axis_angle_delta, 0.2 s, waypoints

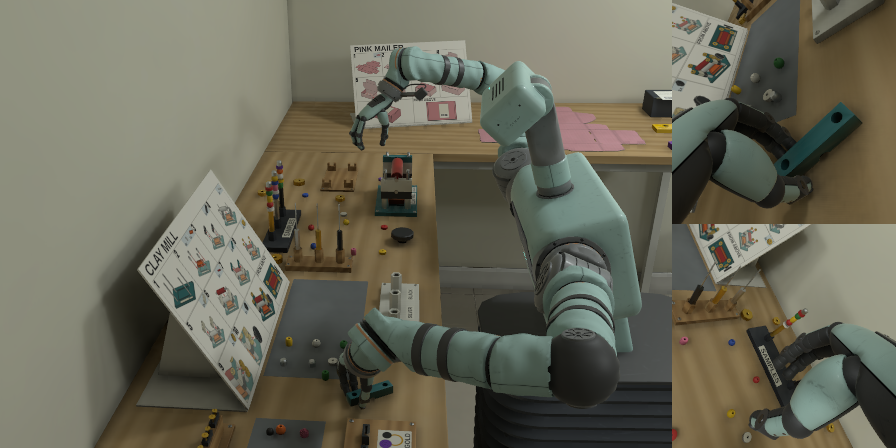R 453 -365 227, 0 0 -100, 90 43 0, 42, tips 13 12 105, 20 67 105, 5 66 106. L 457 303 13, 0 0 -100, -51 86 0, 25, tips 13 -21 104, 20 -58 105, 6 -59 106. Base. Camera 401 1253 783, 8 -90 -43, -100 -8 -2

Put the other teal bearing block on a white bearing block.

right position: 0.0 0.0 0.0; gripper: 4.3; thumb: 0.0 -0.1 0.0; index: 0.0 0.1 0.0; middle: 0.0 0.0 0.0
left position: 0.0 0.0 0.0; gripper: 1.5; thumb: 0.0 -0.5 0.0; index: 0.0 0.5 0.0; middle: 0.0 0.6 0.0
base: 0.0 0.0 0.0
